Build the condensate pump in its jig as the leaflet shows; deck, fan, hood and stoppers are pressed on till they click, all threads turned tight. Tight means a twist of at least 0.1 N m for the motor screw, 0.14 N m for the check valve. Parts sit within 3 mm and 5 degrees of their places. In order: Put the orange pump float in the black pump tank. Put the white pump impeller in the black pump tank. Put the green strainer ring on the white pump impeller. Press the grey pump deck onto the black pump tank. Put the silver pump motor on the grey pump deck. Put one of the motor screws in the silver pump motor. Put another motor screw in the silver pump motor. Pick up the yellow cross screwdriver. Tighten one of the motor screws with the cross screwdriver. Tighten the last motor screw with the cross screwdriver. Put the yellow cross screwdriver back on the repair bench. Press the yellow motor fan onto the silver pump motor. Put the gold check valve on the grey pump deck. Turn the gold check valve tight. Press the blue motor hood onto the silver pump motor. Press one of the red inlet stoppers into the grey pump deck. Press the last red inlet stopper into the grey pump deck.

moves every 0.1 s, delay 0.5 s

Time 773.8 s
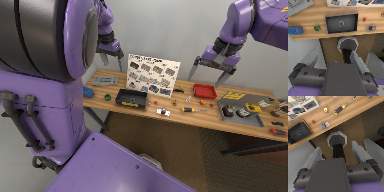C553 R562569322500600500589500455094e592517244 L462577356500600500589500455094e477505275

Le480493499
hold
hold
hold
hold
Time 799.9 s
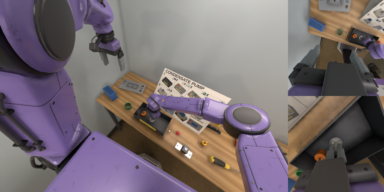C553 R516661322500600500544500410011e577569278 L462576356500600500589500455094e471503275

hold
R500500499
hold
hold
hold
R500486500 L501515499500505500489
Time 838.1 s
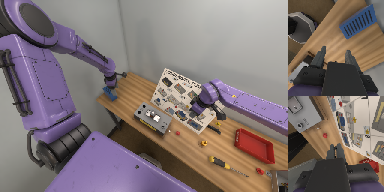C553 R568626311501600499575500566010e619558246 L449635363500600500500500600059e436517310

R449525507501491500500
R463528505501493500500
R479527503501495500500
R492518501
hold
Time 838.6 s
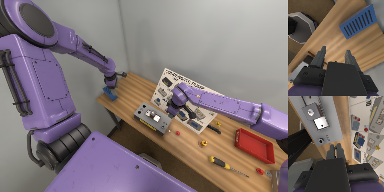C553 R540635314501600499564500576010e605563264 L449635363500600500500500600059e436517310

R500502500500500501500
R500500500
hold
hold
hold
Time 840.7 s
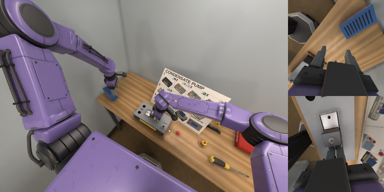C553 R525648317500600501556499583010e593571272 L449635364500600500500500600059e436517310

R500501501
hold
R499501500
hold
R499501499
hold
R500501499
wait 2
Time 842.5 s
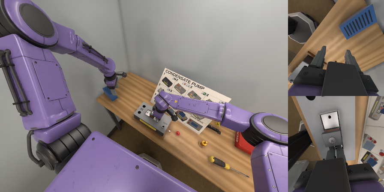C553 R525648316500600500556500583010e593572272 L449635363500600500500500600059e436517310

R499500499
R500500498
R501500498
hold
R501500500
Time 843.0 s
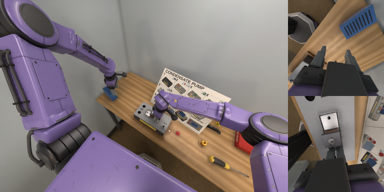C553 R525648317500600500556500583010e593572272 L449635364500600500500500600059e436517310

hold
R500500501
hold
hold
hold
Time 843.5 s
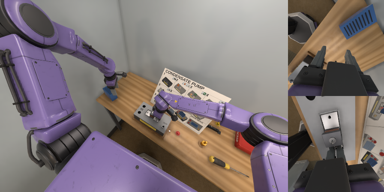C553 R525648316500600500556500583010e593572272 L449635363500600500500500600059e436517310

hold
R500501500
R501502500
R501503501
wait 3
R500502500500500500510
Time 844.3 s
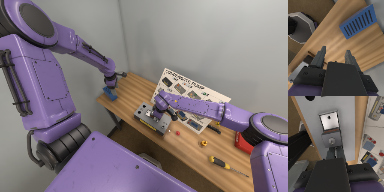C553 R525648316500600500556500583010e593572272 L449635363500600500500500600059e436517310

hold
R500502500
hold
hold
hold
R500501500
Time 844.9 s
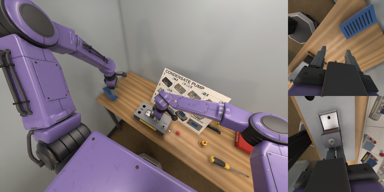C553 R525649317500600500556500583020e593572272 L449635364500600500500500600059e436517310

R500500500
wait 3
R501499501
hold
R501498501
R501499501 L500500500
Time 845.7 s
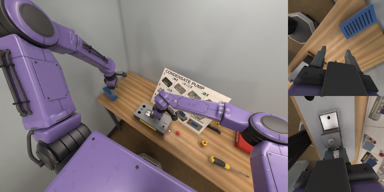C553 R525649317500600500556500583020e593572272 L449635363500600500500500600059e436517310

hold
hold
hold
R500500499500500500497
R499500499
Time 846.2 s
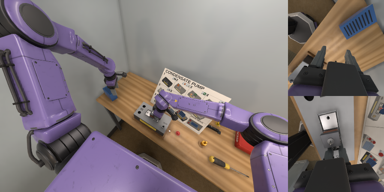C553 R525648317500600500556500583020e593572272 L449635363500600500500500600059e436517310

R499501498
R499501498500500500497
hold
hold
hold
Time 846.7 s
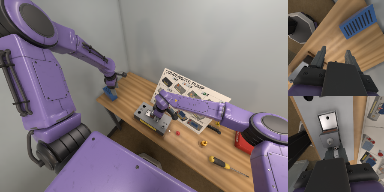C553 R525648317500600500556500583017e593572272 L449635364500600500500500600059e436517310

R497500502
R495500504
R495500504
hold
R500502500
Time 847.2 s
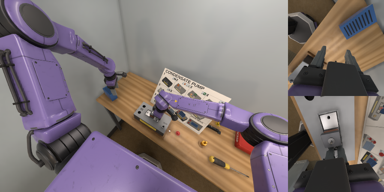C553 R525648317500600500556500583014e593572272 L449635364500600500500500600059e436517310

R501504499
hold
hold
hold
hold
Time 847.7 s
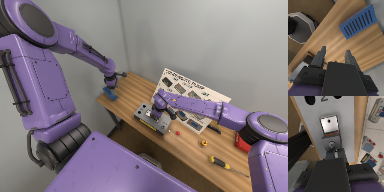C553 R524649318500600500556500583014e591572273 L449635363500600500500500600059e436517310

R499500499
R499499499
hold
R498499498
hold
R499499498
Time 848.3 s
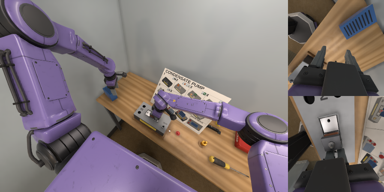C553 R524649318500600500556500583014e591572273 L449635364500600500500500600059e436517310

hold
hold
hold
hold
hold
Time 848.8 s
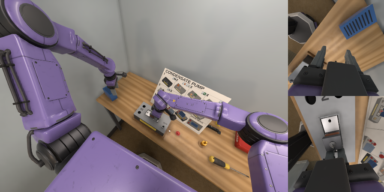C553 R523649317500600500556500583014e591572273 L449635363500600500500500600059e436517310

R500500499
R499500499
R499499499
hold
hold
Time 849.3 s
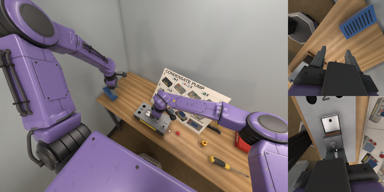C553 R523649317500600500556500583014e591572273 L449635364500600500500500600059e436517310

hold
hold
R500500500500500500486
hold
R500501499
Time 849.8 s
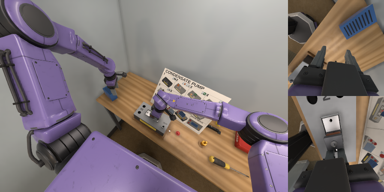C553 R523649317500600500556500583014e591572273 L449635364500600500500500600059e436517310

hold
hold
hold
R500499499
R500497500
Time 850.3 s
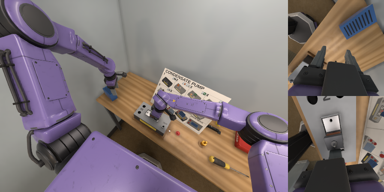C553 R523648317500600500556500583000e591572273 L449635364500600500500500600059e436517310

R501496501
R501496501500500500522
hold
hold
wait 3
R503488498500492500500
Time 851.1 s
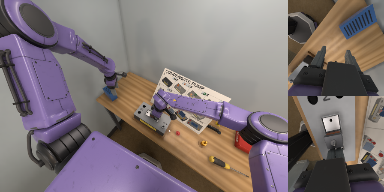C553 R523647317500600500556500583020e591571273 L449635364500600500500500600059e436517310

R507476495500483500500
R516472488500471500500
R525477480500462500500
R533485475500456500500
R535491472500455500500
R536497472499455499500
R536500472499455499500
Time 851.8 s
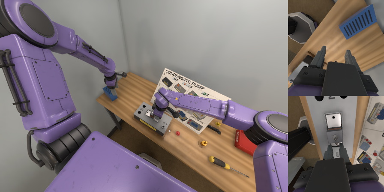C553 R525642316500600500544500590022e593568272 L449635363500600500500500600059e436517310

R536501472499454499500
R537501471499455500500
R537502471499455500500
R537502472500455500500
R537502472500455499500
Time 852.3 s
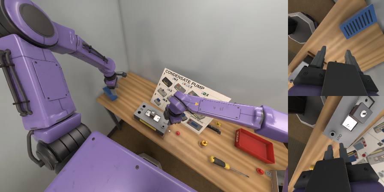C553 R540636304500600501475499597022e607560261 L449635364500600500500500600059e436517310

R537502472500455499500
R537502473499455499500
R538502475499455499500
R539503477499455499500
R540505479499455499500
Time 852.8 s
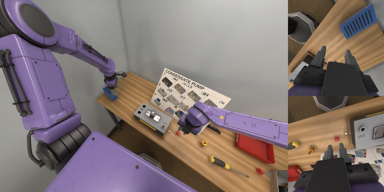C553 R557637291500600501416499555022e619555244 L449635364500600500500500600059e436517310

R541507482499455499500
R543508485500455500500
R544509489500455500500
R544510494499455499500
R544513501499455498500
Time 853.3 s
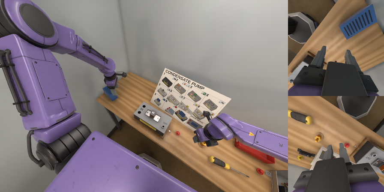C553 R575638279500600501401500484022e627553223 L449635364500600500500500600059e436517310

R544514507499455499500
R542516513500455499500
R539516519500456499500
R538518524500460499500
R538519528500467499500
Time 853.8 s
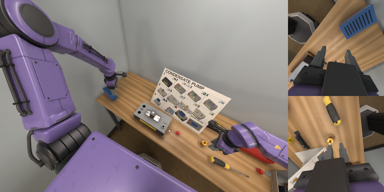C553 R595642274500600501438500422022e630556205 L449635364500600500500500600059e436517310

R538521534500480500500
R537523540500491500500
R527522544
R514519543
R501512534
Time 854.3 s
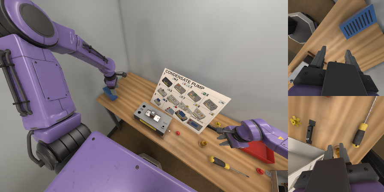C553 R614650282500600500502500400022e630555208 L449635364500600500500500600059e436517310

R493506524
R489503516
R489502513
R493502508
hold
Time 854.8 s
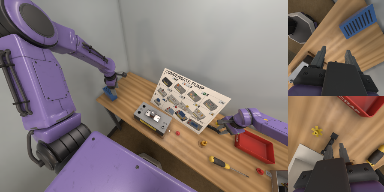C553 R626660300500600499515499401022e627559228 L449635363500600500500500600059e436517310

hold
R500499500
hold
hold
hold
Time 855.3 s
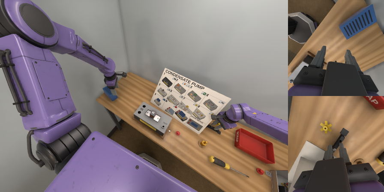C553 R622661307500600500515500401022e625561237 L449635364500600500500500600059e436517310

R498502502
R496504503
R495505504
R496506503
R498506502
R499505501
R500503500
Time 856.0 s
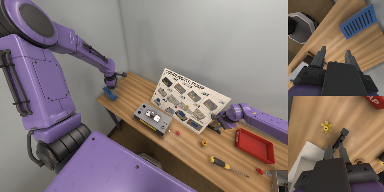C553 R622661308500600500515500401022e625561237 L449635364500600500500500600059e436517310

R500502500
R500502500
R500501500500500500478
hold
hold
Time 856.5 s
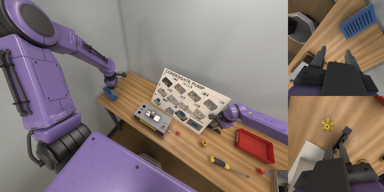C553 R621664309500600500515500401022e624562239 L449635364500600500500500600059e436517310

hold
hold
hold
R500497500
R500493500
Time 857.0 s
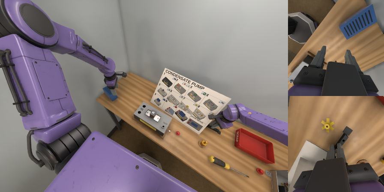C553 R621664309500600500515500401010e624563239 L449635364500600500500500600059e436517310

R500490500
R501489498
R510489489
R517488478
R511486462
R496484451
R477484447500501500500
R465485448499503500500
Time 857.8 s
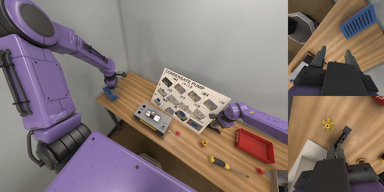C553 R621661309500600500515500401010e624561238 L449635364500600500500500600059e436517310

R459486451499506500500e504501452
R457487453499508500500
R454487457499509501500
R450486464499509501500
R444484476499510500500
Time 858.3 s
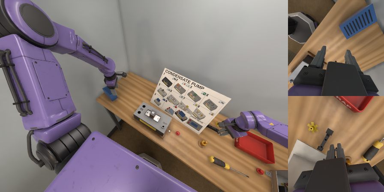C553 R622654292500600501515501401010e629556220 L448635364500600500500500600059e435517310

R441484488499510500500
R439484503499510500500
R440486514499509501500
R441487523500509501500
R443487528500509501500
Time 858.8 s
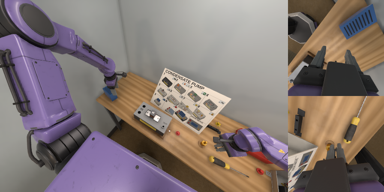C553 R601648271500600501503501400010e630558199 L449635364500600500500500600059e436517310

R444487532500510501500
R445488535500510501500
R445488537501509502500
R445488537501509502500
R445488537501509501500
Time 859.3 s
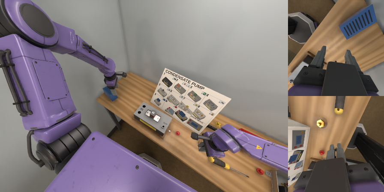C553 R574641272501600500487500401010e627550219 L449635363500600500500500600059e436517310

R445488536501510501500
R445488536501510501500
R445488537500510501500
R446489538500509501500
R448490540501509501500
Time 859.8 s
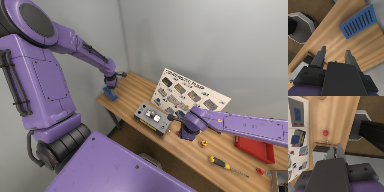C553 R549635288501600500472500404010e614546248 L449635363500600500500500600059e436517310

R453495544501509501500
R460501547501509501500
R473517545501509501500
R485531538501508501500
R495540523
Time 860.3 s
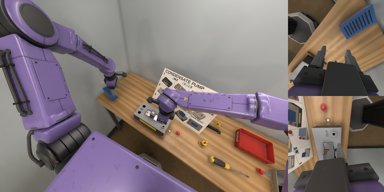C553 R524629305501600499458500409010e593547267 L449635364500600500500500600059e436517310

R500539509
R501531500
R500521498
R499511498
hold
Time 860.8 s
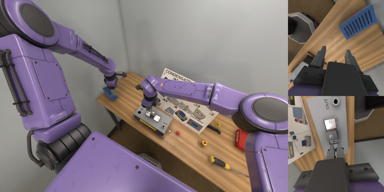C553 R509633325501600499445500416010e573555277 L449635363500600500500500600059e436517310

R500501500
hold
hold
R500501499500501500500
R500503499
